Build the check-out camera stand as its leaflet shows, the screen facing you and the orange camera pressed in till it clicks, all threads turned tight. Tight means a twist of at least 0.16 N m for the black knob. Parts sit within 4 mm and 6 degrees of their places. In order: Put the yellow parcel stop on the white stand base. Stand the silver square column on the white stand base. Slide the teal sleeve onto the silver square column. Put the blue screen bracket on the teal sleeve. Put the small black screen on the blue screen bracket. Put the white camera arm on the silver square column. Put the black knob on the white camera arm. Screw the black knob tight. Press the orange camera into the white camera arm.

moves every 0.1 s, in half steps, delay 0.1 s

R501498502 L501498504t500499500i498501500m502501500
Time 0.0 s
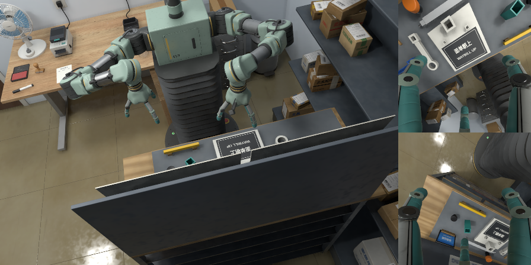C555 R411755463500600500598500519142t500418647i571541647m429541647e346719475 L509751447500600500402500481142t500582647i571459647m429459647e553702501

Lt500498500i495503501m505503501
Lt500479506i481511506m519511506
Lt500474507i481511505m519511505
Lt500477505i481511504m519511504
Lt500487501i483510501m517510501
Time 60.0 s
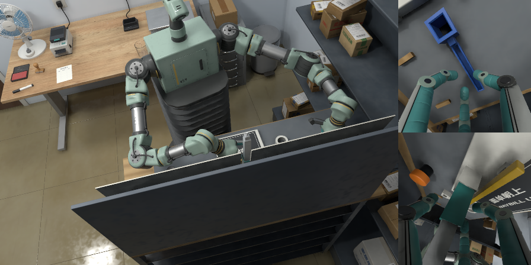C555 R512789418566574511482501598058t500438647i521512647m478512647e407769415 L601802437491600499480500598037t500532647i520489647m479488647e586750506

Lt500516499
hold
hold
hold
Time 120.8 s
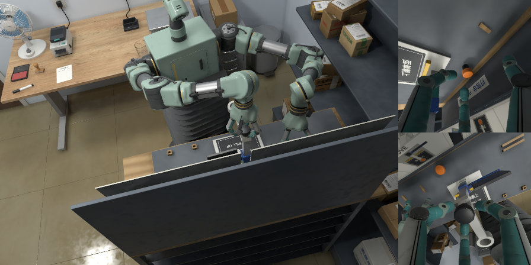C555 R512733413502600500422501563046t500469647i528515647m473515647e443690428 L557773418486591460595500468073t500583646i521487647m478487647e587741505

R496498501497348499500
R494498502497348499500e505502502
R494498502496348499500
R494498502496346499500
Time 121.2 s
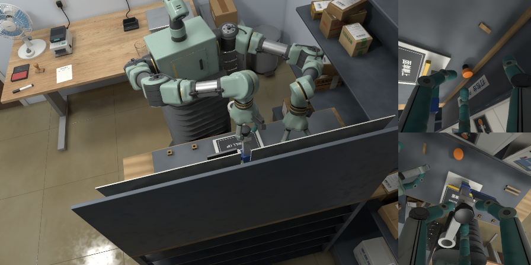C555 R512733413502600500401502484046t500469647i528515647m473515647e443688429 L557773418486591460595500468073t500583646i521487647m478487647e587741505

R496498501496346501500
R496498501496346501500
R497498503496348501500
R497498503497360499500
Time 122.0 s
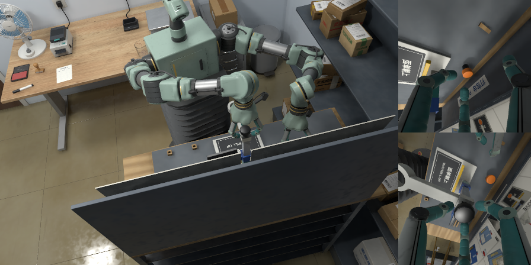C555 R512733413502600500518499402046t500469647i528515647m473515647e443686430 L557773418486591460595500468073t500583646i521487647m478487647e587741505

hold
hold
hold
R496498501500502500500t500505500i494497499m504498500
R496498501500506500500
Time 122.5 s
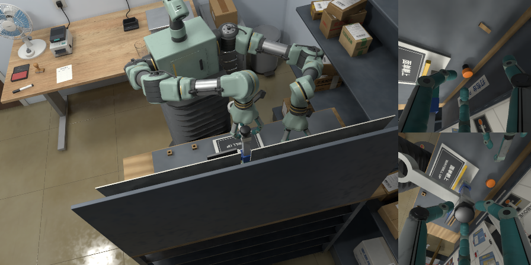C555 R512733413502600500522500403045t500470647i527515647m474515647e443686430 L557773418486591460595500468073t500583646i521487647m478487647e587741505

R496500501500510500500t500505500m504498500
R494498502500516500500t500505500i496498500m504497500
R494498502500526500500t500500499i500501500m504497500
R494498502500542500500t500499500m502499500
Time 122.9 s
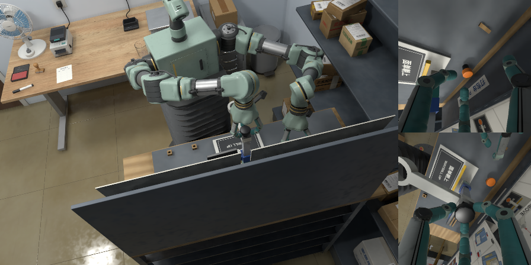C555 R512733413502600500517500401036t500474647i523513647m478513647e443686430 L557773418486591460595500468073t500583646i521487647m478487647e587741505

R496500501500576500500t500509497i489494496m509495496
R497500503502608499500t500516494i481489491m515491492e507514495
R497498503502632499500t500517493i480488490m516490491
R497498503502644499500t500515494
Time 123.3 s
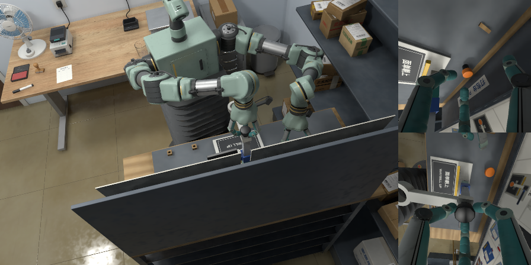C555 R512733413502600500465500406033t500475646i522513646m480512646e443687429 L557773418486591460595500468073t500583646i521487647m478487647e587741505

R496498501502648499500t500516494i480488490m516489491
R496498501502650499500t500518492i478486488m519488489
R494498502504650499500t500520491i476485486m521486487
R494498502504650499500t500521491i475484486m522486487
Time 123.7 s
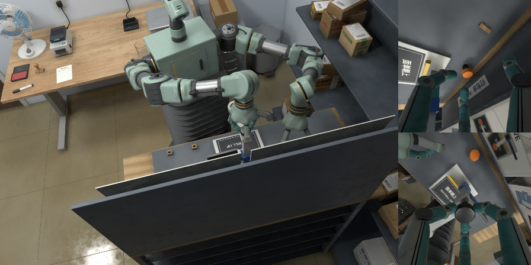C555 R512733413502600500408501462033t500476646i522513646m481512646e443688429 L557773418486591460595500468073t500583646i521487647m478487647e587741505

R494498502503650501500e511516494
R496498501503648501500
R496498501503648501500
R494498502502648499500
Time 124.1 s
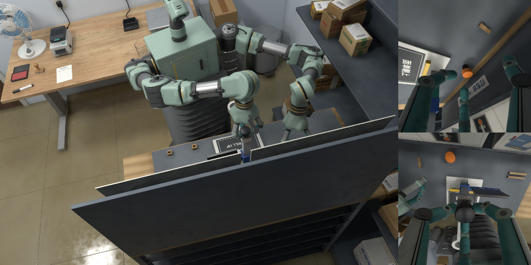C555 R512733413501600500406501533032t500475646i522513646m480512646e443689428 L557773418486591460595500468073t500583646i521487647m478487647e587741505

R494498502504650501500
R494498502504650501500
R494498502504650501500
R492498503503650501500
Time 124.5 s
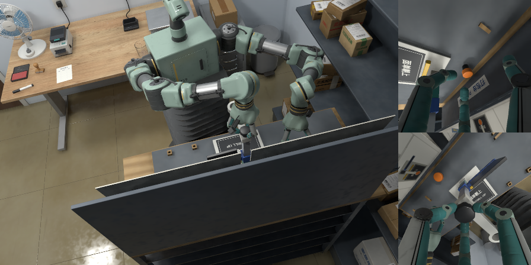C555 R512734413502600501460500592032t500475646i522513646m480512646e443691427 L557773418486591460595500468073t500583646i521487647m478487647e587741505

R492498503503650501500e509522495
R492498503504650499500
R492498503504650499500i476483485
R493498505504648499500
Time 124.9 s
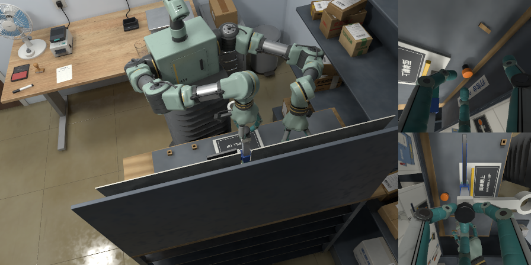C555 R512734413502600500541499591032t500476646i522513646m480512646e444693426 L557773418486591460595500468073t500583646i521487647m478487647e587741505

R495498504504648501500
R495498504504648501500
R495498504504650501500
R495498504504646501500
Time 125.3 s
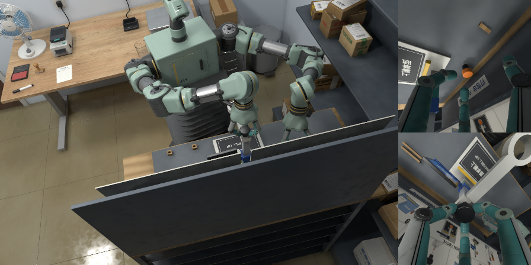C555 R512734413502600500595498532032t500476646i522513646m480512646e444696425 L557773418486591460595500468073t500583646i521487647m478487647e587741505

R494498502502626499500
R494498502502600499500
R494498502502564499500t500518492i479484488m519487490
Rt500514494i483487491m514490493
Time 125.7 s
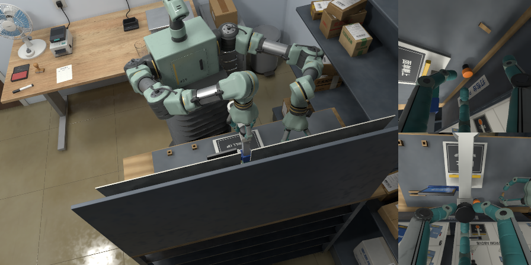C555 R512734413502600500594498465032t500476646i522513646m481512646e445698424 L557773418486591460595500468073t500583646i521487647m478487647e587741505

R496498501
hold
hold
hold
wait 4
